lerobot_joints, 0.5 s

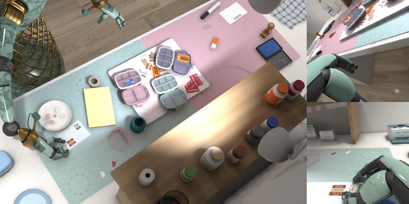R joints 143 75 -26 39 43 -48 -33, 375 -593 9, 64 43 -63, 58 -82 3, 15, tips 17 19 104, 15 57 104, 5 37 60. L joints 130 2 58 97 89 58 -86, 427 -19 23, 0 0 -100, -100 0 0, 81, tips 13 10 103, 18 -89 104, 3 -89 105. Torso joints 447. Camera 534 -1010 1363, 9 44 -89, 97 15 17
{"right_j1.pos": 143.4, "right_j2.pos": 74.8, "right_j3.pos": -26.1, "right_j4.pos": 39.3, "right_j5.pos": 42.7, "right_j6.pos": -48.0, "right_j7.pos": -33.2, "right_grip.pos": 18, "right_thumb_x.pos": 17.3, "right_thumb_y.pos": 19.5, "right_thumb_z.pos": 103.9, "right_index_x.pos": 15.2, "right_index_y.pos": 56.8, "right_index_z.pos": 104.4, "right_middle_x.pos": 5.2, "right_middle_y.pos": 36.9, "right_middle_z.pos": 59.7, "left_j1.pos": 129.8, "left_j2.pos": 2.0, "left_j3.pos": 58.3, "left_j4.pos": 96.6, "left_j5.pos": 89.3, "left_j6.pos": 58.3, "left_j7.pos": -86.1, "left_grip.pos": 100, "left_thumb_x.pos": 12.7, "left_thumb_y.pos": 10.3, "left_thumb_z.pos": 103.3, "left_index_x.pos": 17.8, "left_index_y.pos": -89.0, "left_index_z.pos": 104.3, "left_middle_x.pos": 3.5, "left_middle_y.pos": -89.5, "left_middle_z.pos": 105.3, "t1.pos": 447.5}

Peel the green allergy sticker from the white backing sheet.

{"right_j1.pos": 152.3, "right_j2.pos": 70.7, "right_j3.pos": -35.9, "right_j4.pos": 41.5, "right_j5.pos": 42.9, "right_j6.pos": -48.9, "right_j7.pos": -30.4, "right_grip.pos": 27, "right_thumb_x.pos": 9.6, "right_thumb_y.pos": 15.2, "right_thumb_z.pos": 105.1, "right_index_x.pos": 12.7, "right_index_y.pos": 62.6, "right_index_z.pos": 105.4, "right_middle_x.pos": 5.3, "right_middle_y.pos": 36.7, "right_middle_z.pos": 62.4, "left_j1.pos": 130.3, "left_j2.pos": 2.7, "left_j3.pos": 58.2, "left_j4.pos": 97.7, "left_j5.pos": 89.0, "left_j6.pos": 58.2, "left_j7.pos": -85.5, "left_grip.pos": 100, "left_thumb_x.pos": 12.7, "left_thumb_y.pos": 10.3, "left_thumb_z.pos": 103.3, "left_index_x.pos": 17.8, "left_index_y.pos": -89.0, "left_index_z.pos": 104.3, "left_middle_x.pos": 3.5, "left_middle_y.pos": -89.5, "left_middle_z.pos": 105.3, "t1.pos": 447.5}
